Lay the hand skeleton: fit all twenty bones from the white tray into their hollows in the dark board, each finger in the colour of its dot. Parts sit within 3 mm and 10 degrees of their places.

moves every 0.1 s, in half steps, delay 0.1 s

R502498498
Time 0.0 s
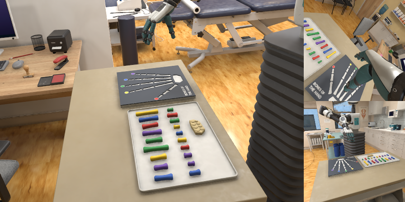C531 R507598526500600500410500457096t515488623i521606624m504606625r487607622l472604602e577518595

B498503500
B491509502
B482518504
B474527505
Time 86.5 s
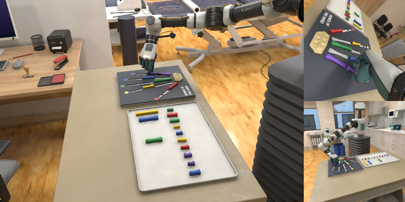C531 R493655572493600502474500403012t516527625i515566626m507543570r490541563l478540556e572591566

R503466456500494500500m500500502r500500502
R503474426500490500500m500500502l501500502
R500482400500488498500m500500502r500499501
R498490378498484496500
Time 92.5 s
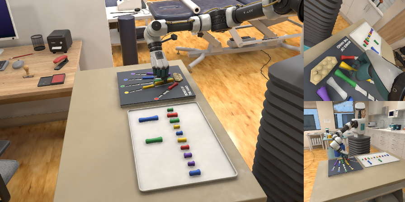C531 R509654544501600500527500404000t515536624i516557626m507545562r489543556l478542551e577595568

R502500500
R502504500
R502506500
R502506498
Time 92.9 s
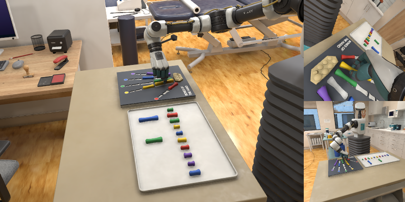C531 R509655544501600500527500404000t515536624i516557626m507545562r489543556l478542551e577595568

hold
hold
hold
Rt501509497i501492497
Rt500503499i500497499
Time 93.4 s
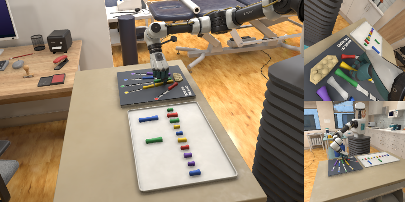C531 R508656544501600500527500404000t515536624i516557626m507545562r489543556l478542551e577596567

Rt500499500i500501500
Rt500497500i500503500
Rt500495500i500505500
Rt500493500i499507500m500499505r500498504l500499502
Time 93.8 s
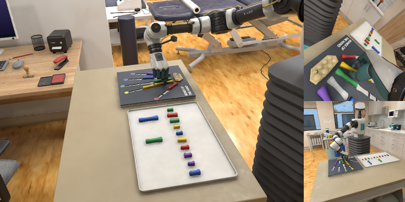C531 R508656544501600500527500404004t515534624i516560626m507545562r489543556l478542551e577596567

Rt500495500i499505500m500499504r500499503l501498505
Rt500498500m500499508r500498507l500499504
Rm500500505r500500504
R502486500m500501504r500500504l500500502
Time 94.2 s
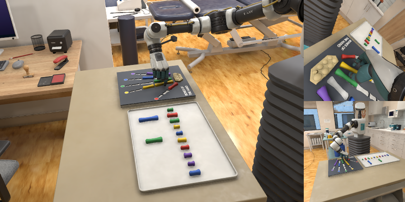C531 R508656544501600500527500404011t515528624i515566626m507544569r490541562l478540556e577596567

R504474496m500500502r500500502
R504466484500502502500m500500502r500500502l501500502
R507468464498504506500
R509474438498506508500m499500502r500500501l500500501
